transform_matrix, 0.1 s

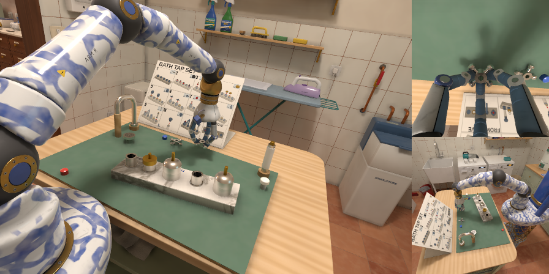R 630 -58 63, 1 0 -100, 43 90 0, 16, tips 0 -18 146, 16 11 146, -9 5 142. Base. Camera -48 -334 440, 84 33 -44, 42 -90 13
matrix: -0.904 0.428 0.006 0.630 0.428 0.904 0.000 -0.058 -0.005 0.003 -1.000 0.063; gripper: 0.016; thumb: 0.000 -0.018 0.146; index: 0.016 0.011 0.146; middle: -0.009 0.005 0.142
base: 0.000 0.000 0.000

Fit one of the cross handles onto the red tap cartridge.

matrix: -0.967 0.256 0.005 0.591 0.256 0.967 0.001 -0.089 -0.005 0.002 -1.000 0.094; gripper: 0.001; thumb: 0.000 -0.011 0.143; index: 0.009 0.001 0.142; middle: -0.007 0.004 0.141
